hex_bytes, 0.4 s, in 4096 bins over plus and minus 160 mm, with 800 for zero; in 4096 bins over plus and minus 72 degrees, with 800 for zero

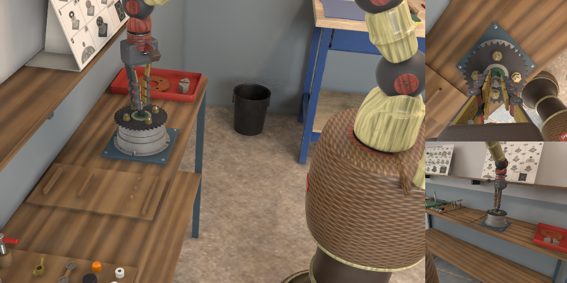R -168 650 1211, 0 100 1, 78 0 63, 18. Base. Camera 800, 3 54 84, 100 -6 0

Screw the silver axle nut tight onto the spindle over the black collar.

8077F98028017FFD4FE79800800800
